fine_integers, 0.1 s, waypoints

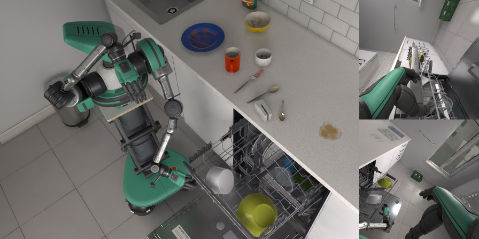R 364 3 1537, 0 0 -100, 100 0 0, 96, tips 15 -12 123, 21 106 124, 4 106 125, -13 107 122, -28 104 102. L 494 89 812, 7 65 -75, -96 -15 -23, 67, tips 15 -6 125, 23 -88 125, 6 -88 125, -10 -40 66, -22 -39 60. Camera 1297 -197 2547, -56 21 -80, 50 86 -12
36416,324,153714,-22202,-22216,7,9600,1492,-1202,12307,2112,10564,12425,394,10633,12533,-1256,10667,12163,-2815,10435,10223,49359,8922,81182,-19574,15350,4887,6686,1468,-589,12455,2319,-8778,12544,597,-8774,12536,-980,-4008,6590,-2163,-3941,5967

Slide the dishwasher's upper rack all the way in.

36361,343,153728,-22223,-22210,8,9600,1492,-1200,12307,2112,10562,12425,393,10631,12533,-1256,10666,12164,-2815,10434,10224,49233,10182,81155,-19567,15349,4889,6607,1473,-597,12457,2316,-8794,12543,689,-8796,12537,-984,-4005,6574,-2161,-3951,5945
